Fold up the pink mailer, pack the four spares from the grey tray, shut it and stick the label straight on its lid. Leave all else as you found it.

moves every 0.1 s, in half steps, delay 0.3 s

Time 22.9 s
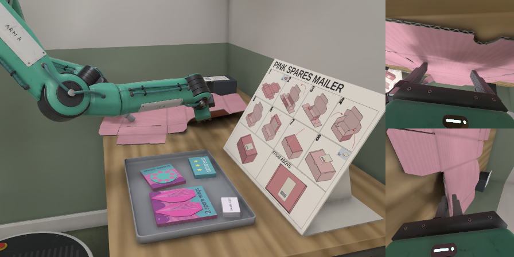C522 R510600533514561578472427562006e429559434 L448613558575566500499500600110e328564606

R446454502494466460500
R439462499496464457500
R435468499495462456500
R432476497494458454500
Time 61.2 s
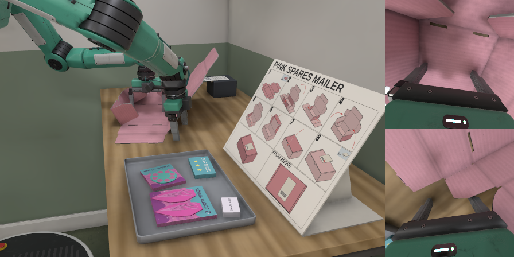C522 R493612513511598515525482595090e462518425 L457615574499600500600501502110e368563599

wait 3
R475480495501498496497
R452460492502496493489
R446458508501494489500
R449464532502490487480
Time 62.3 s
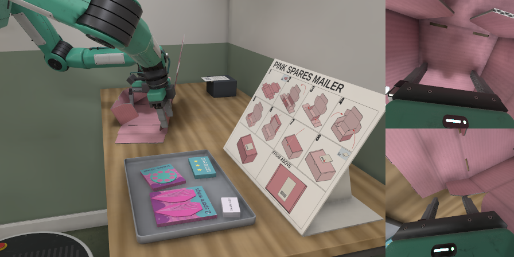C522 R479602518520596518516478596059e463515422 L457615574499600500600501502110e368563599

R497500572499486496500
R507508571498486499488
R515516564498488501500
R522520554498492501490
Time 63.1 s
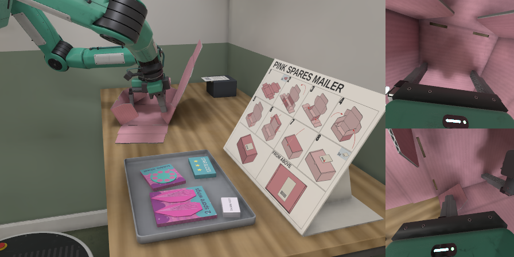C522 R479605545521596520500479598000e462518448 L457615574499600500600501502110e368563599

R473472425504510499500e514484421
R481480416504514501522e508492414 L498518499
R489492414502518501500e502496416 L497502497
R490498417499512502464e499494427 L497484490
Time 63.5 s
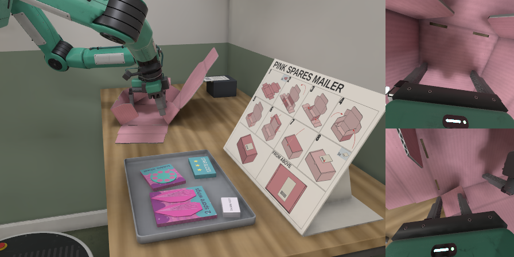C522 R475601537522595521503478598040e463516439 L457615574499600500600501502110e368563599

R463504438486476502500e504482465 L499474469
R432508462473438502460e511472507 L501476448
R419510474471422502472e511474528 L501490433
R424512475474418504500e511472528 L503502432500502500500
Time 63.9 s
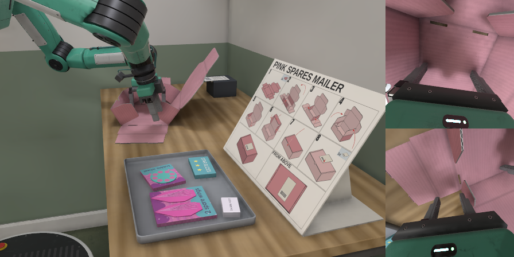C522 R471601520521596518503481598028e464514424 L457612571500600500600500502110e368564599

R429512473478416504500e509474524 L503512447
R436510473485416505500e508478519 L501520468
R438510475489416505500e508476519 L498526488
R436510475489416505500e507478523 L499526496
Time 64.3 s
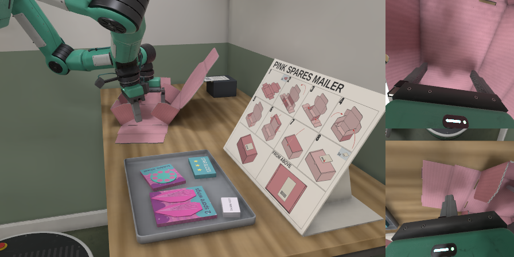C522 R454604515511599509445499583000e466508429 L458612557500600500600500501110e372565591

R438510475489416505500e507478529 L498522501
R444516475489420505500e505482532
R459530481490438503500
R473542487494460502500e492530515
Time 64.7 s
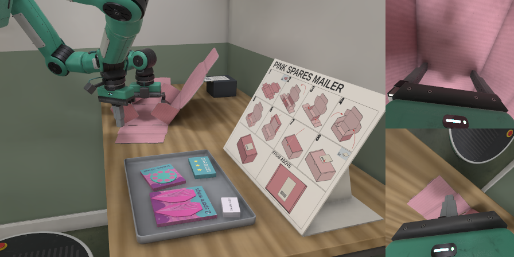C522 R442606510504600505408501540000e468503432 L458615556499600500600501501110e372566590

R486540494497480503500e489542497
R498528499e489536491
R500514500
hold
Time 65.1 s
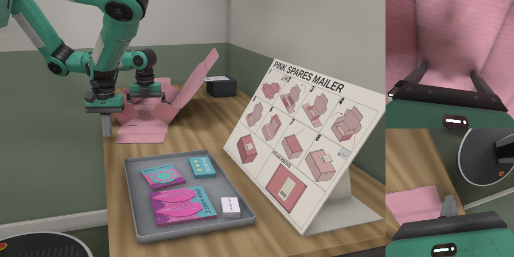C522 R434614506500600500400500499000e467507437 L458615556499600500600501501110e373566590

hold
R505504496 L498522499
R509502495 L498524499
R519500494
R526500496
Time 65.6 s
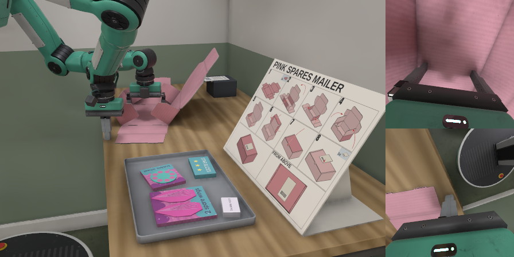C522 R434615506500600500400500499000e466508436 L458615556499600500600501501110e373566590

R517494501
R507486502501502498500
R501474504500500494500
R502466506499500490500
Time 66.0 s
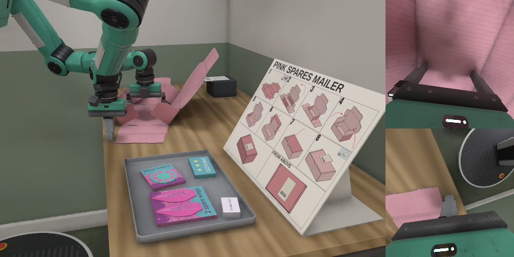C522 R437615505500600500400500499000e467507435 L458615556499600500600501501110e373566590

R502458512503500482500
R501452518506500477500
R501450525508502470500e505478530
R502450533509502466500
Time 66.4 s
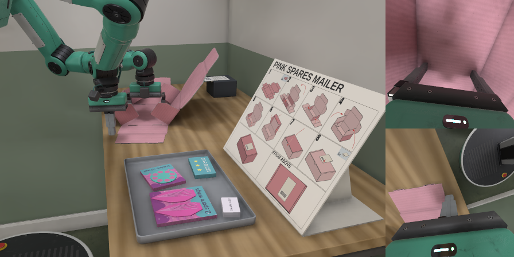C522 R438608506506600500400506499000e468504436 L458615556499600500600501501110e373566590

R501454539507502469500
R503458545507502473500
R502464549503502476500
R501470552502500479500
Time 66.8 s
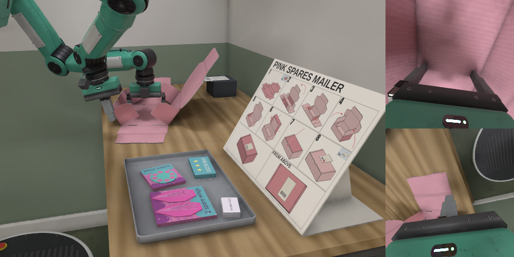C522 R438597513529596506404529501000e468500444 L458615556499600500600501501110e373566590

R500476556501500481500e487496569
R502482554500502485500e485498563
R499490532500502492500e490500536
R498498509501500498500
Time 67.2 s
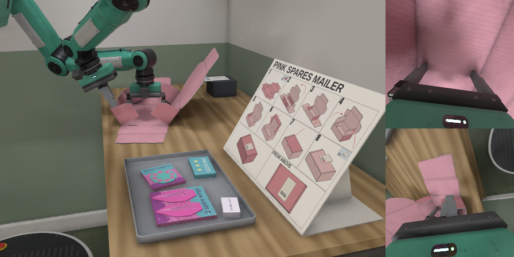C522 R439590522544590508410543503000e467500454 L458615556499600500600501501110e373566590

hold
hold
hold
hold
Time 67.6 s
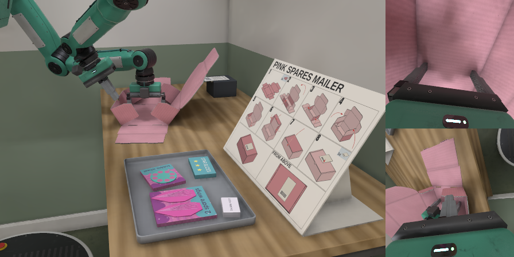C522 R438588530550586508413550504000e465500463 L458615556499600500600501501110e373566590

hold
hold
R501500498
R503500497
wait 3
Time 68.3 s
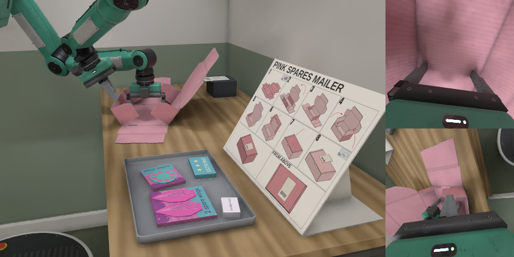C522 R439588530550586508413550504000e465500462 L458615556499600500600501501110e373566590

R484490474
R469486447499500502500
R475508439496498514500
R485538442491498526500
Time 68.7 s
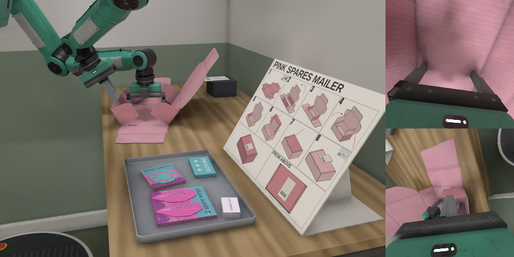C522 R437587527550586508413550504000e465499461 L458615556499600500600501501110e373566590

R492556446489498534500e509510439
R497564449488498537500e507510439
R505566453492498544500e504512430
R508564458496500549500
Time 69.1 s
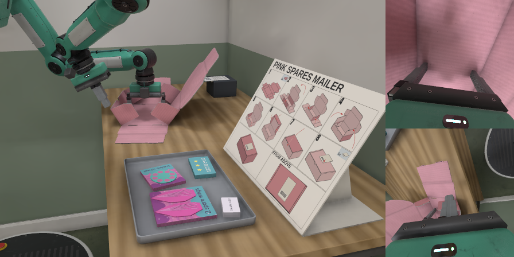C522 R433594515534594504406534500000e467501449 L458615556499600500600501501110e373566590

R508562472498500536500
R506558486501500518500
R503544495500500508500
R500528500
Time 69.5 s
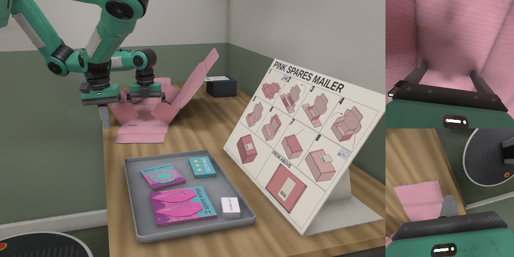C522 R435608506504600500400504498000e467505436 L458615556499600500600501501110e372566590

R498514501
hold
hold
R509504502
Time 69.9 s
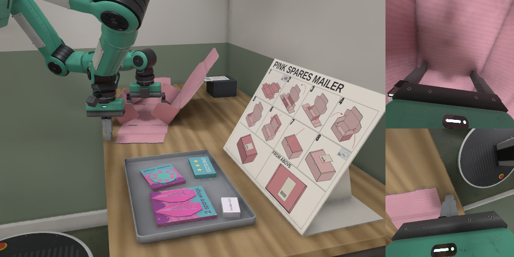C522 R435615505500600500400500498000e466509435 L458615556499600500600501501110e373566590

R519500501
R530500502
R525500501
R515494500
R509486502
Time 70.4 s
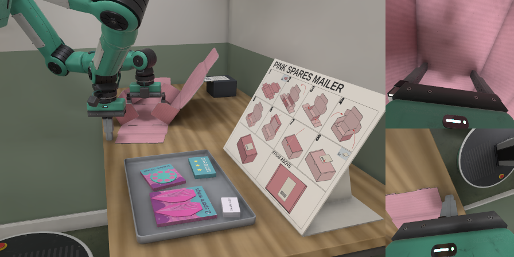C522 R437615505500600500400500498000e466508434 L458615556499600500600501501110e373566590

R507474504500500494500e507478502
R508464506500502487500e507476508
R508456512504502480500e507472510
R508450520507500473500
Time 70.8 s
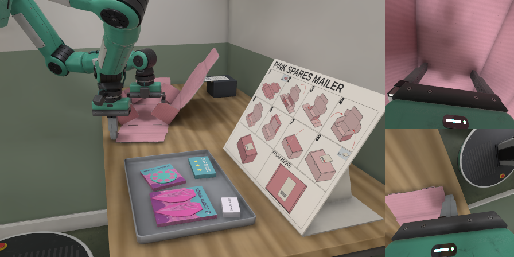C522 R439613505500600500400500498000e467506434 L458615556499600500600501502110e373566590

R509446529509500468500
R509446537511502466500
R507450544509502466500
R507456550507502469500
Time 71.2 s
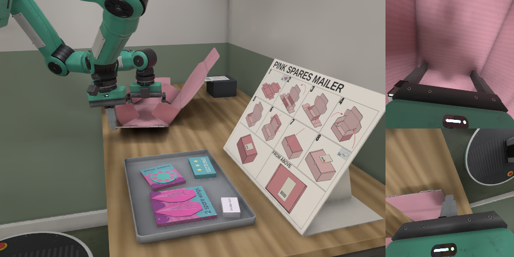C522 R440603508515599502401515499000e468501437 L458615556499600500600501502110e373566590

R506462555507502473500
R507468557505502475500e492492565
R507474558502502479500
R507478557501502483500
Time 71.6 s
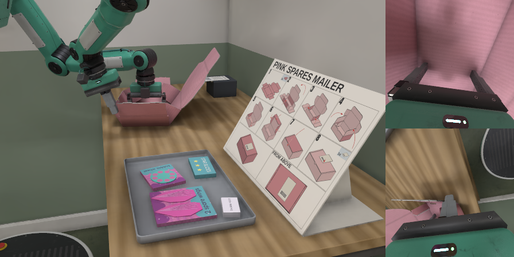C522 R440593517537593508407537501000e468500449 L459615556499600500600501502109e373566589

R507486536503502489500
hold
R507494502
hold
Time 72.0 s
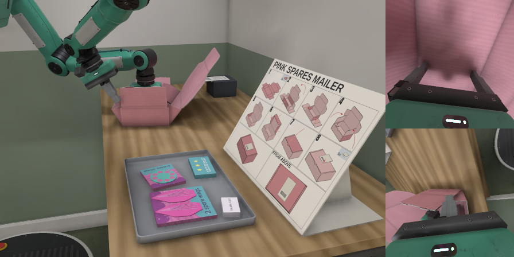C522 R440589529548587508412548502000e465500460 L459615556499600500600501502109e373566589

hold
R506500479501500502500
R504508457500498506500
R501514448500498508500
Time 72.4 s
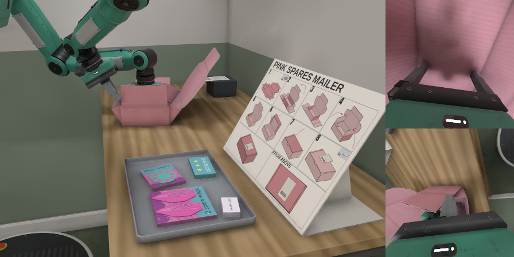C522 R440589530549587509413549503000e465500461 L459615556499600500600501502109e373566589

R494518452501498510500e509500453
R484522455500498515500e508500456
R475522459502502520500 L494518502499502498480
R478522467520528523500 L493486506
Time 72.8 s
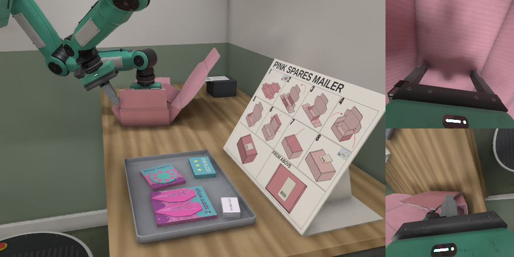C522 R440591521543590509410543502000e467500451 L459615556499600500600501502109e373566589

R483520478537556525500 L495448512
R485518479543566527500 L501422531499500498500
R488516481545568526500e466566387 L498424551500498500500
R490518482544568529500e458560387 L496430562
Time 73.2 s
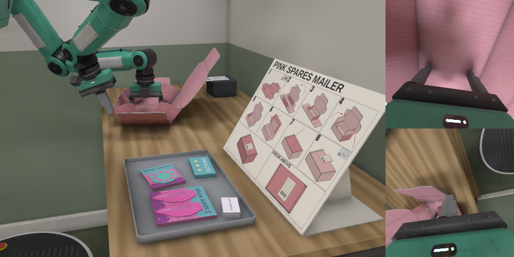C522 R436596513530594514406528519000e467508434 L458612557499600500600501502089e373565592

R497522482543564533500e448556388 L497434568
R503524482543560539500e443546388 L502442570500498500500
R507526481545558545500e438536391 L505450572500498500511e508458562
R513524481543556548500 L507464579501500504500e514438581
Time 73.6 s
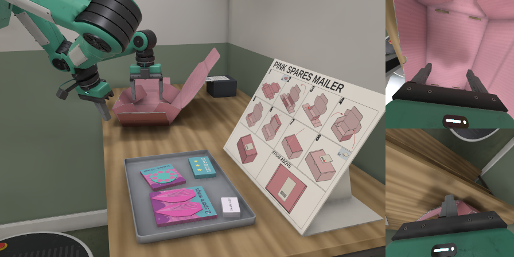C522 R434600509522592532427494568000e457522409 L458596568500600500600500502089e373561600

R523520485543554546500 L509478585500500508510e516444566
R534518488536544537500 L512490590499500511500
R543514491525530528500 L513496584498500509500
R555508496515516514500 L507500552
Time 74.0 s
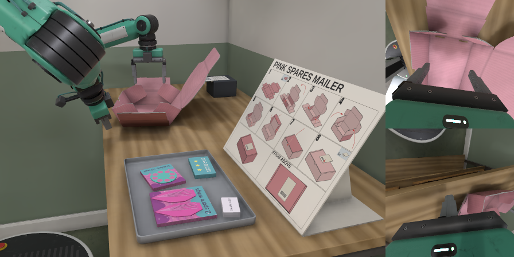C522 R437606505510583554472450582000e444529388 L460586585498600500600502503109e375550615

R566504499506506505500
R571500500
R568500503e542460529 L498498499
R540500502e529472520
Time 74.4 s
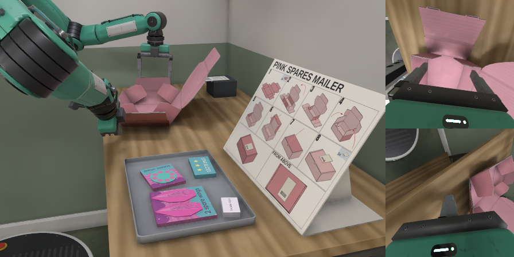C522 R448609503508575565498435576000e443527384 L462586599493600499600507503109e376546619

R512498498e511490509
Re503498503
hold
hold
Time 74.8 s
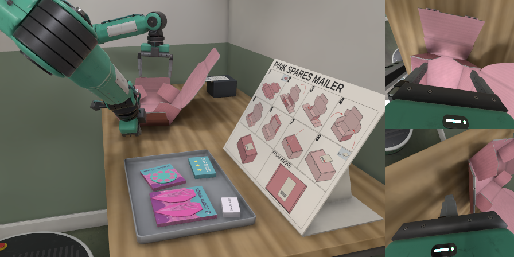C522 R460609504508575566498434575000e448521388 L462586599493600499600507503109e376546619

R498500501
hold
hold
R496498501
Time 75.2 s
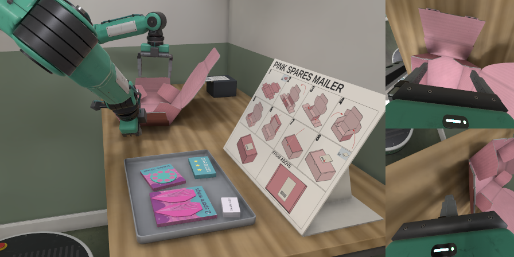C522 R460609504508575565498435576000e448521388 L462586599493600499600507503109e376546619

R494498500
L498498499
hold
R498498501
hold
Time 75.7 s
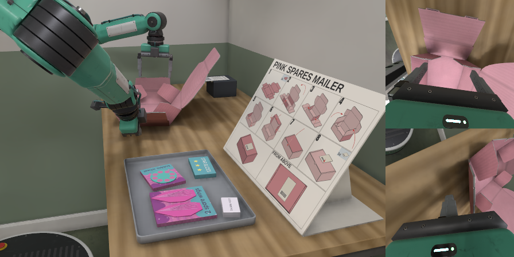C522 R459609504508575565498435576000e448521387 L462586599493600499600507503109e376546619

R499490504499500498500 L496508499
R501478510 L491524498501500502500
R501470516498500499500 L489532499
R503468518 L493528498
R502474514499502498500 L493518498
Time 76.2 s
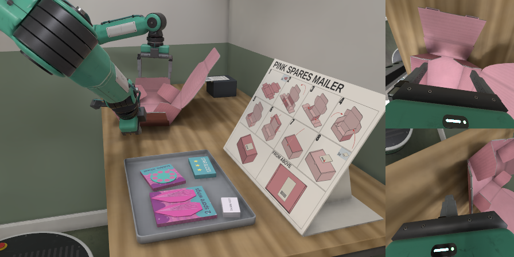C522 R459606505509575565498435576000e448521388 L461588599492600500600508503109e375547618

R500486506 L489508499
L483510499501500498500
L483516499500500487500
R500490508 L487516498500500485500
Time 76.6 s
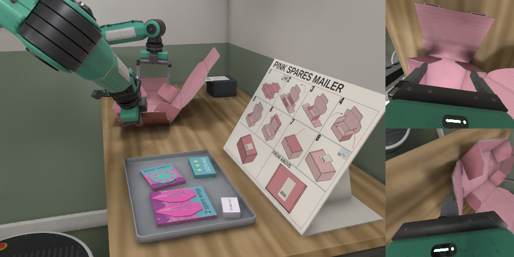C522 R460602508510576564498436577000e449520389 L460592599492600500600508503109e373548618

R504476520499500498500 L491512497
R507466529e517490522 L494514493500500500488
R508466533499502498500e518492526 L496516493
R507466536499502496500e516496526 L496516493498498499479
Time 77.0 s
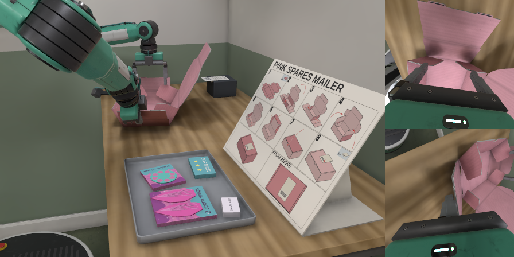C522 R460599510511576564498436576000e450520390 L458594599500600500600500503109e368549620

R505472536499502496500e514500527 L496516493
R505476536501502498500e513502529 L496516493499500498488
R505480536501502498500e513502529 L495518491500500500500
R506484534 L495518491500500500489
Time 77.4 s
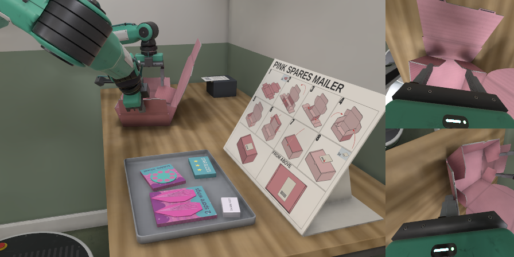C522 R462592517513576564497436577000e454519395 L458595598500600500600500504083e368550619

R505488532499502498500 L496524493
R502490522 L496524495498500501485
R499496511 L494530495
L495524497500500500485
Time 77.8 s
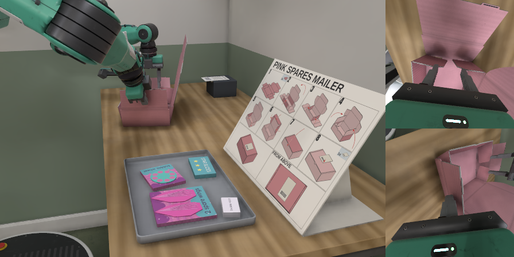C522 R464589525515576564497436577000e456520402 L458597596501600501600499504057e367550618

L494526495
L497516497498500501495
L497516497498500501500
hold
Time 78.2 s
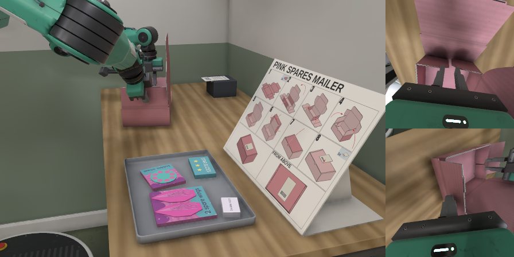C522 R464588526515576563497436577000e456520403 L457599596500600501600499503025e367551618

hold
hold
hold
hold
